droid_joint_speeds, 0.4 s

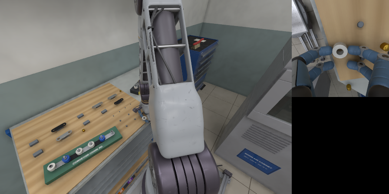R joints 38 36 133 0 11 -27, 568 -242 9, 0 0 -100, 98 -18 0, 28, tips 18 -22 131, 18 22 131, -18 21 131, -18 -22 131. Torso joints 464. Base. Camera 242 127 604, 51 -57 -65, -74 -67 0

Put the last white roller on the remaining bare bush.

[0.00, 0.00, 0.00, 0.00, 0.00, 0.00, 0.91, 0.000, 0.008, -0.006, 0.000, -0.016, -0.009, 0.000, -0.017, -0.010, 0.000, 0.016, -0.010, 0.000, 0.000, 0.000, 0.000]
